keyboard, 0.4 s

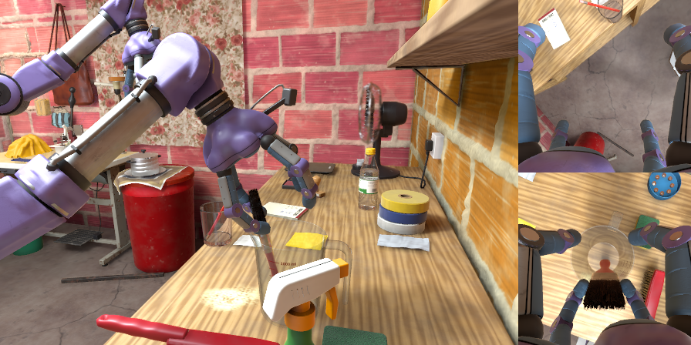R 34 206 573, 54 84 3, -56 38 -73, 93, tips 0 -57 179, 58 0 179, -5 55 177, -55 6 177. L -271 44 1024, 30 95 -10, -18 -4 -98, 195, tips 0 110 179, 110 0 179, 0 -110 179, -110 0 179. Camera 419, -1 25 97, 100 2 0

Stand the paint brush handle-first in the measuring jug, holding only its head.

R> a2 r39 middle 1 2 1 ring -3 -1 0
